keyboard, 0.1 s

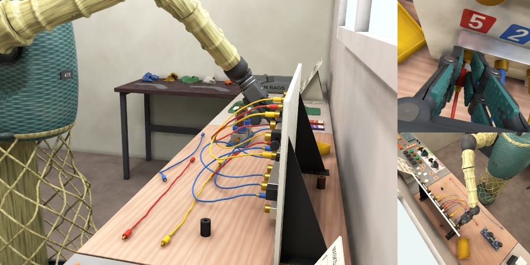R 275 341 1394, 62 76 -19, -29 0 -96, 13. Camera 527, 0 27 96, 100 0 0

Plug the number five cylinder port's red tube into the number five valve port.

> d3 s1 x13
